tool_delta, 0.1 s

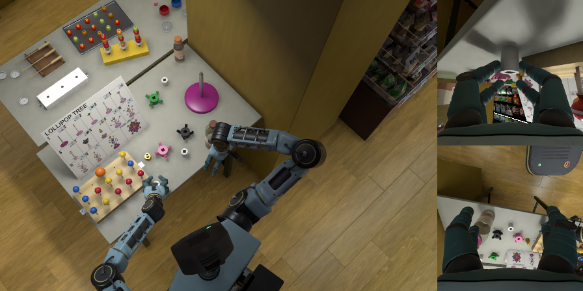R 49 1654 614, 0 100 0, -58 0 -81, 112, tips 19 -66 131, 19 66 131, -19 66 131, -19 -66 131. L -212 1852 578, -6 68 73, -100 0 -8, 26, tips 19 20 132, 19 -22 132, -19 -19 131, -19 18 131. Base. Camera 1897, 2 93 37, 100 -3 0

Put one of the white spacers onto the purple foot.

R500500500500500500500 L500500500500500500482t500476488i500537479m500534480r500466480
